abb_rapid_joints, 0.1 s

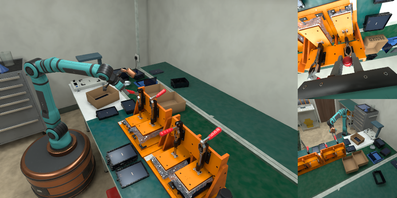R joints 48 -2 93 28 67 -55, 576 -423 336, 58 1 -82, -2 100 0, 27. Base. Camera 168 -1445 967, 42 73 -54, 86 -51 -1
MoveAbsJ [47.8,-2.0,93.1,28.4,66.6,-55.3], vmax, fine, tool0;
g_MoveTo 27.1;
Set_base [0.0,0.0,0.0];

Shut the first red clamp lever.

MoveAbsJ [47.9,-2.1,96.8,28.9,63.7,-57.1], vmax, fine, tool0;
g_MoveTo 22.2;
Set_base [0.1,-0.1,0.0];
